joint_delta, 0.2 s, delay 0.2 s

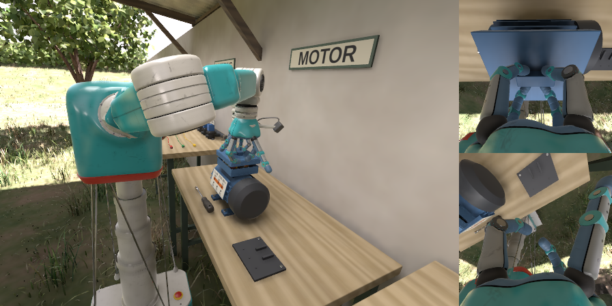R joints 62 97 -45 129 -72 93 32, 327 -372 1076, 0 0 -100, -95 -31 0, 19, tips 0 -16 112, 95 0 110, 0 16 112, -96 0 108. L joints 106 9 -87 67 -73 80 34, 437 -89 1011, 1 0 -100, 74 -67 1, 29, tips 0 22 122, 21 0 123, 0 -21 122, -20 0 122. Torso joints 468. Base. Camera 81 -885 1291, 35 88 -32, 93 -36 5

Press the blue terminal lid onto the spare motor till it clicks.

R500501500500500500500501t500500500i502500499r500500500 L492496495501494492502486t500488494i478498488m500521490r520497490 B500500500
